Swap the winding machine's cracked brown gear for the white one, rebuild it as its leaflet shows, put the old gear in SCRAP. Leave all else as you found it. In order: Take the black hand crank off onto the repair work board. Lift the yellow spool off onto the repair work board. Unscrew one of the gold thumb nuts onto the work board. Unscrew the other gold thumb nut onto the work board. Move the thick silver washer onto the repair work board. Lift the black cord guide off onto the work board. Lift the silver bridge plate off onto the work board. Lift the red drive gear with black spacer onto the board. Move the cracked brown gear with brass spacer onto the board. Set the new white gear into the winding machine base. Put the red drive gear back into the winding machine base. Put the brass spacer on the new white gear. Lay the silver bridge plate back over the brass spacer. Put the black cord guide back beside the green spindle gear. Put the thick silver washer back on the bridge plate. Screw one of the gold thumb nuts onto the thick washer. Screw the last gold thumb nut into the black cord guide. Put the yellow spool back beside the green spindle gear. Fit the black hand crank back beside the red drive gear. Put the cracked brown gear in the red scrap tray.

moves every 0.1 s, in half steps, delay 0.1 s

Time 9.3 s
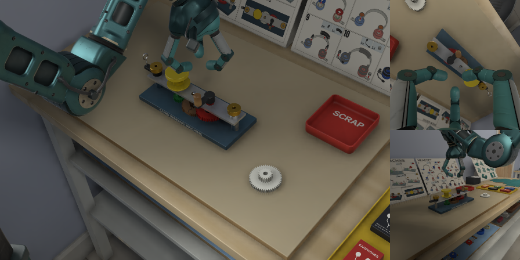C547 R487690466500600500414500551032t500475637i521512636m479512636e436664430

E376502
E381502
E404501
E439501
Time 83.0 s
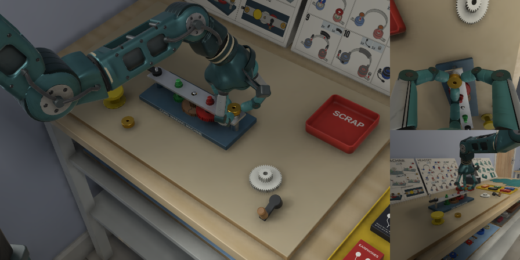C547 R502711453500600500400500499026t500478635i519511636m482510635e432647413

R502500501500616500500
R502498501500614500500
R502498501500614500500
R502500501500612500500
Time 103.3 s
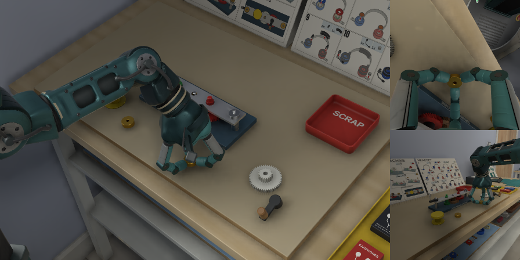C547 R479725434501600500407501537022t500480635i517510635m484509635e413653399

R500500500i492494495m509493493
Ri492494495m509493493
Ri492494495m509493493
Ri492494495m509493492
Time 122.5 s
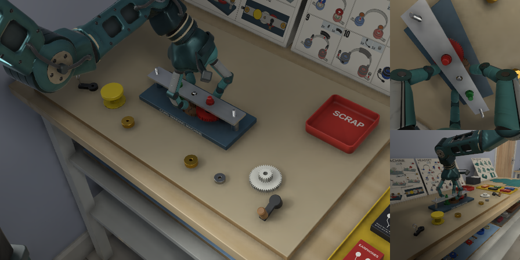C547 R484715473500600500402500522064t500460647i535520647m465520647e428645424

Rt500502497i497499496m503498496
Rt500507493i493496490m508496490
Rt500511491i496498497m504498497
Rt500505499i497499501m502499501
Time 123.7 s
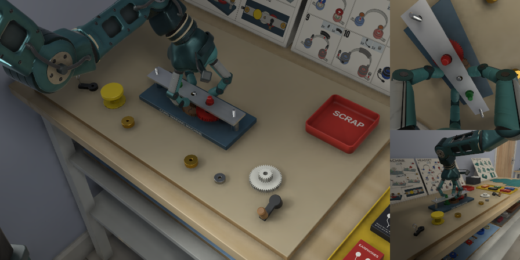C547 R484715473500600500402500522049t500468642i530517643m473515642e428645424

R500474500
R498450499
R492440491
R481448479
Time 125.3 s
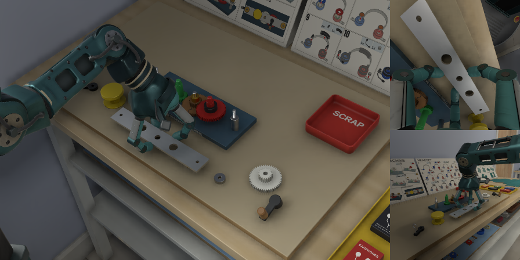C547 R464723451500600500402500521049t500468642i530517643m473515642e411653400

Rt500501500i496498499m501500500
Rt500496503i500500502m496502503
Rt500493504i503502503m493504504
Ri504502503m493504503
hold
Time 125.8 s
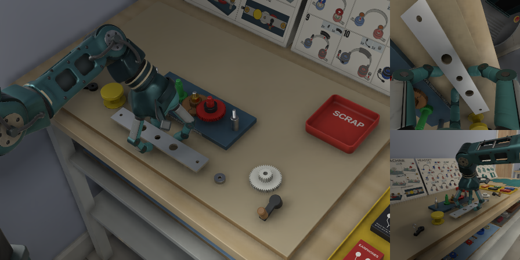C547 R464723451500600500402500521055t500464644i532518644m470517644e411653401

hold
hold
R500496500m500500501
R502478501
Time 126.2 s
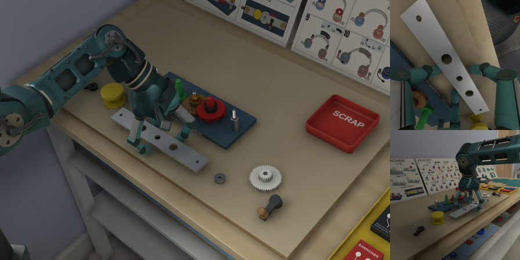C547 R464723451500600500402500521062t500461646i534520646m466520646e411653401

R507456504500502500500t500502498i497499496m503498496
R528438513500506500500t500507492i493496490m508495490
R552434526500510500500t500511491i490494491m510494491
R574448537499514502500i490494495m509495495
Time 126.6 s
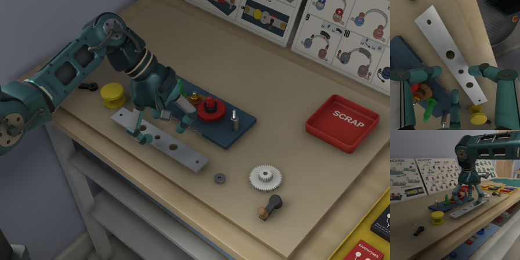C547 R466715452501600500403501522054t500464643i531518642m470518642e412653402

R585466542499516502500t500505498i491495499m508495499
R584480540500516500500i495497500m505497500
R572490536500514500500t500503500i497498500m504498500
R549500523500510500500t500505500
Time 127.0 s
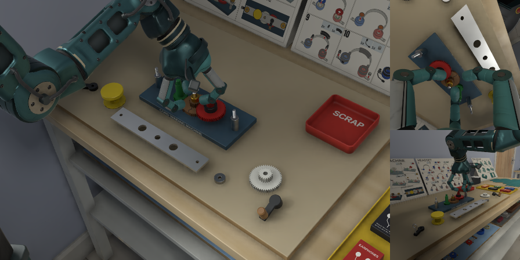C547 R483707460500600500406500533032t500473637i520512637m480512637e424649415

R528506513500506497500t500504499i498499499m502499499
R512506505t500504498i495497497m504498497
Rt500500499i499500500m501500500
R500500500500500500500t500501501i501501501m499501501
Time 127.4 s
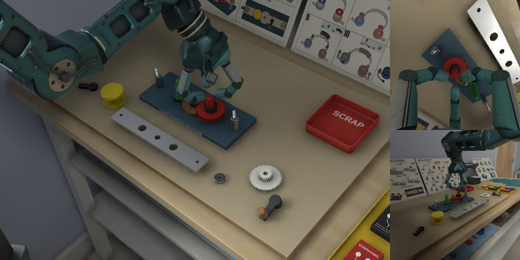C547 R490707464500600500407500538025t500478636i517510636m483510636e430645421

Rt500500501
hold
hold
R498518499
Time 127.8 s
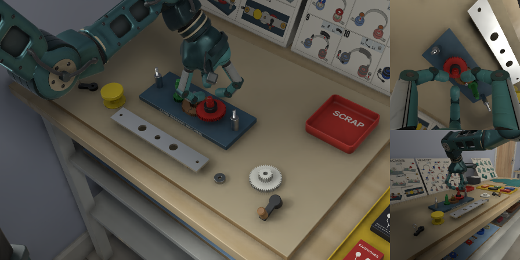C547 R490707464500600500407500538026t500479636i518511637m482511637e430645421

R498534499
R498536499
R500526500
R500516500
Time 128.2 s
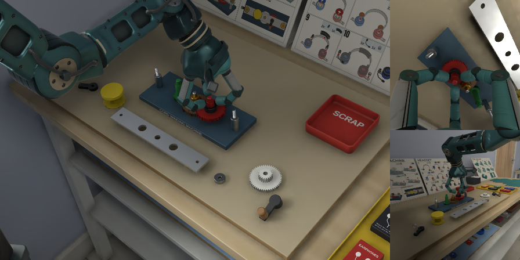C547 R490713464500600500407500538026t500479636i518511637m482511637e431645421

hold
hold
Rt500503500i497499500m503499500
Rt500505500i496497500m504497500
Rt500505500m505497500
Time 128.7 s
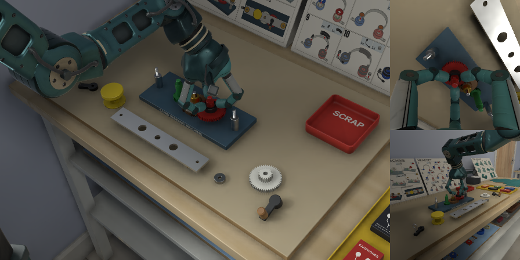C547 R490715464500600500407500538025t500479636i518510637m482510637e431645422

Rt500504500i495497500m505497500
Rt500504500i495497500m505497500
Rt500504500i495497500m505497500
Rt500500499i498499498m502499498
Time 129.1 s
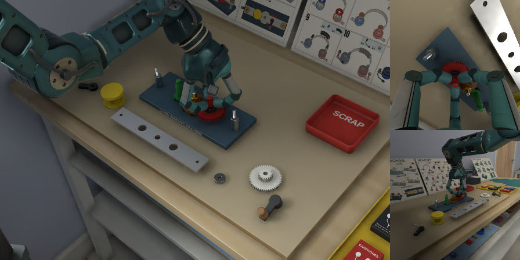C547 R490715464500600500407500538013t500485637i513507637m487507637e431645422

Rt500502497i495497495m505497495
Rt500505495i492495492m508495492
Rt500506496i492495494
Rm507496495
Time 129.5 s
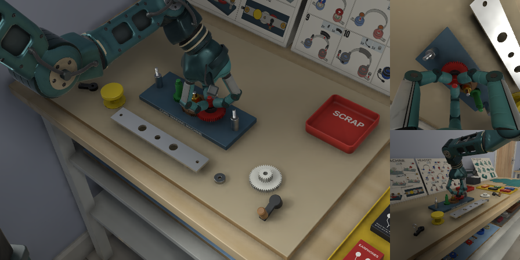C547 R490715464500600500407500538011t500485636i512507636m489507636e431645422

Rt500505497
hold
hold
R500474500
R500448500
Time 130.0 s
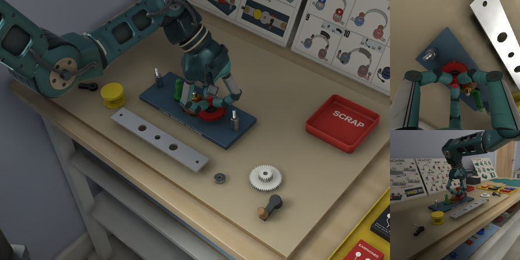C547 R490715464500600500407500538011t500485635i512507636m489507636e431645422

R499440502
R492446506
R469458526
R445468548
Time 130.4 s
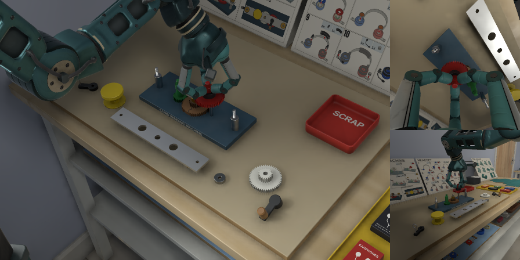C547 R489704464501600500407500538011t500485635i512507636m489507636e430645421

R426478565
R416484573
R414488576
R412490575
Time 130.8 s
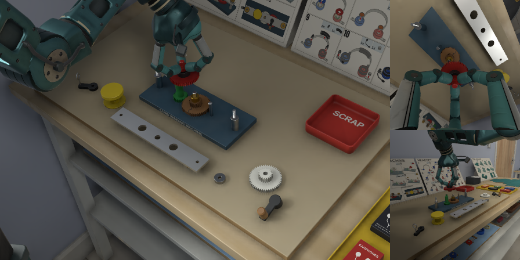C547 R475698476501600500407501538011t500485635i512507636m489507636e425645426

R412494575
R415506572
R426534565
R437562554
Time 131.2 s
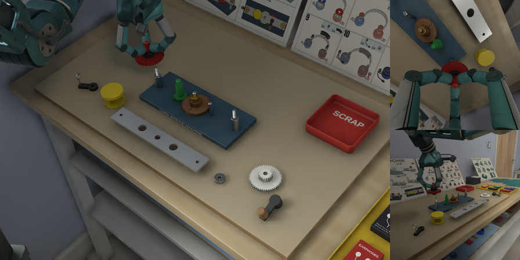C547 R457698492501600499407501538011t500485635i512507636m489507636e420641436

R459580536
R482582518
R495566506
R497542500
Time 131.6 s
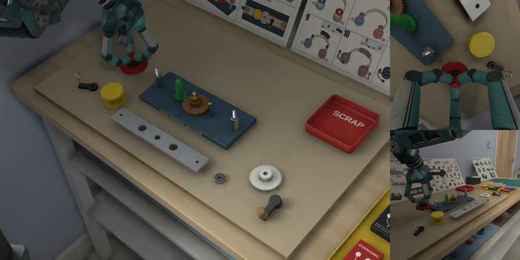C547 R448713500501600499407501538011t500485635i512507636m489507636e418634446

R498520499
hold
hold
hold
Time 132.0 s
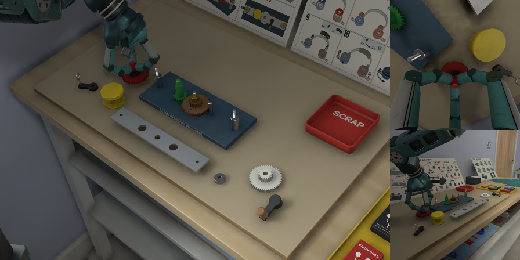C547 R447718501500600500407500538011t500485635i512507636m489507636e418632450

Rt500502499i496497498m504497498
Rt500500501i499500500m501500500
Rt500499500i501500500m499500500
Rt500498500i501501500m498501500
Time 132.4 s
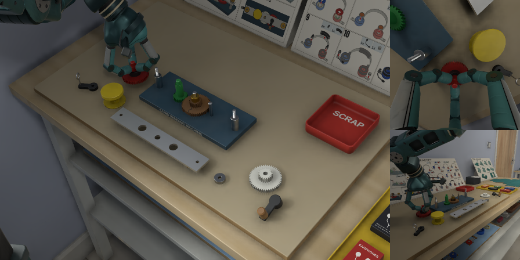C547 R448718500500600500407500538012t500485636i512507636m488507636e418632449

Rt500498499i502501499m498501499
Rt500497499i503501499m498501499
Rt500496500i505503500m495503500
Rt500497501
hold
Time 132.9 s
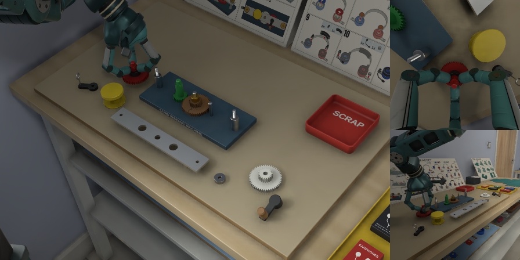C547 R447719500500600500407500538020t500481635i516509636m485509636e418632449

hold
R500486500
R502464501
R508444494500498500500
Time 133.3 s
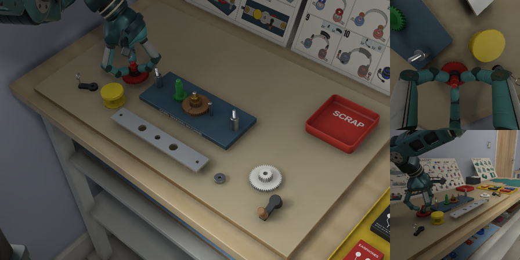C547 R448718500500600500407500538026t500479636i518511636m482511636e418632449

R523434480500496500500
R544440461500494500500t500494500i505503500m495503500
R565460443500492500500
R577482432500490500500
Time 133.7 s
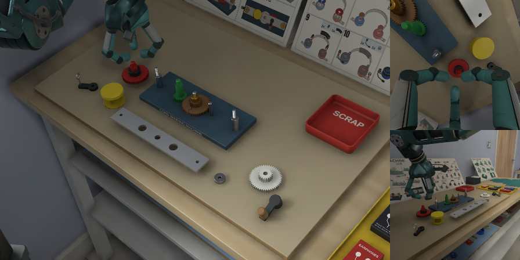C547 R452705497500600500406500535028t500478636i519511636m481511636e419639440

R584494430500488500500t500498500
R584502430500488500500
R583510429498488499500
R573522436498490499500
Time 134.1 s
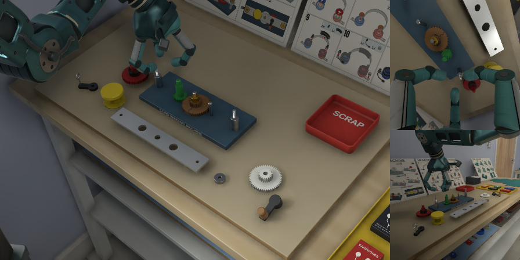C547 R469703482500600501404500528037t500473636i523513636m477513636e423645428

R559538450498492499500
R539544467
R520540483501498498500
R507526495
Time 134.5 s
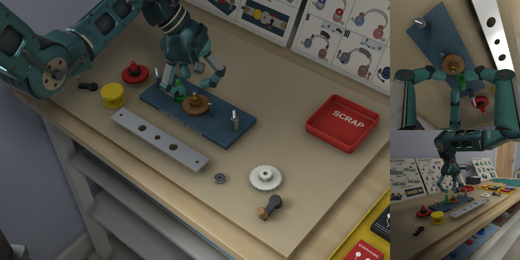C547 R481710472500600500402500522038t500473636i523513636m477513636e426646422

hold
hold
hold
hold
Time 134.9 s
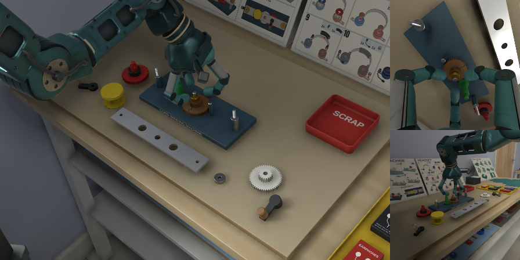C547 R482713471500600500402500522038t500473636i523513636m477513636e427646422

hold
R500516500
R498532499
R498534499500498500500
R500526500
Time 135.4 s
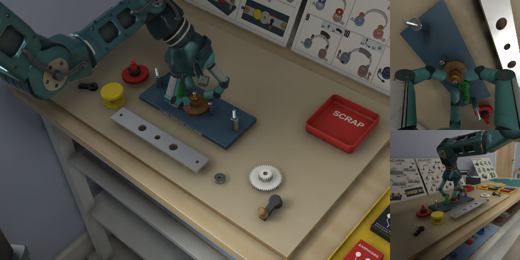C547 R482716471500600500402500522038t500473636i523513636m477513636e427646422

R500516500
R500506500
hold
Rt500504500i498499500m502499500
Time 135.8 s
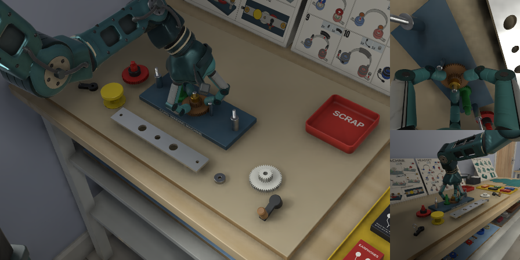C547 R482720471500600500402500521038t500473636i523513636m477513636e427646423

Rt500509500i493496500m507496500
Rt500503500i498499500m503499500
Rt500502499i497498498m503498498
Rt500499500i498499500m502499500
